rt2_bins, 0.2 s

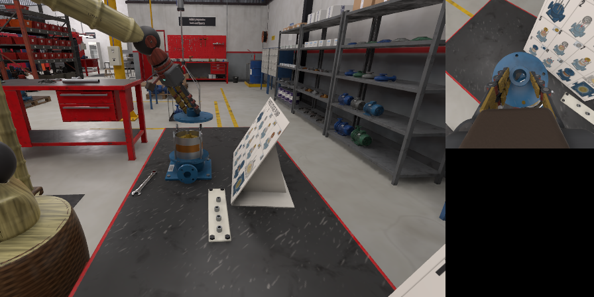R 545 323 242, 46 34 -82, 59 -81 -1, 49. Camera 552 -614 435, 11 93 -36, 99 -12 1

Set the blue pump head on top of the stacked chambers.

0 116 102 126 128 128 128 179
